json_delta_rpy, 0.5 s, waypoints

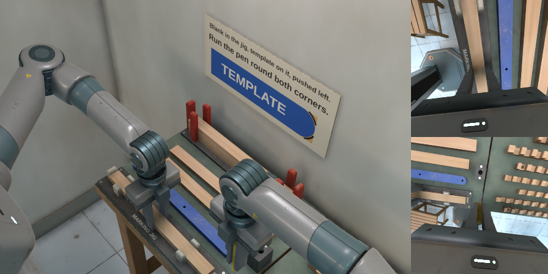R 480 -58 936, -2 0 -100, -1 -100 0, 12. L 459 201 828, 0 1 -100, 100 0 0, 33. Base. Camera 86 -416 1861, 46 52 -72, 75 -66 -1

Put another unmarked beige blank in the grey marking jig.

{"right": {"position": {"x": 0.2, "y": -0.1, "z": -0.4}, "rotation": {"roll": 0.1, "pitch": -0.2, "yaw": -0.1}, "grip": 0.00}, "left": {"position": {"x": -0.6, "y": 1.8, "z": -3.8}, "rotation": {"roll": 0.0, "pitch": -0.1, "yaw": 0.1}, "grip": 0.18}, "base": {"forward": 0.2, "left": 0.1, "turn_left": 0.0}}
